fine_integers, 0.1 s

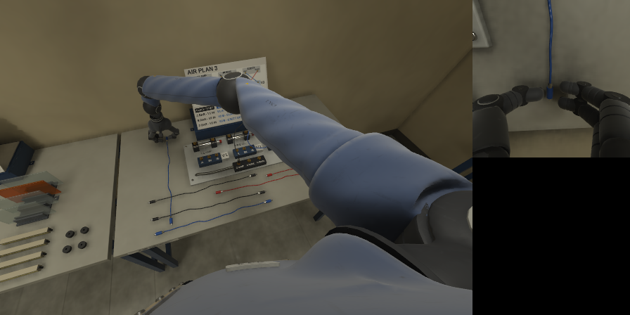R 954 149 6, 17 4 -99, 7 100 5, 25, tips 0 -24 159, 15 23 160, -15 23 160. Base. Head -16 53. Camera 131 -23 829, 57 -17 -80, -28 -96 0
95365,14927,582,1033,29720,664,2454,0,-2415,15867,1517,2290,15980,-1517,2288,15969,0,0,0,-2872,9290

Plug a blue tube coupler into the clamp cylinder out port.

95299,14921,38,1032,29716,678,2458,0,-2419,15870,1517,2283,15979,-1517,2368,15951,-1,-2,2,-2856,9293
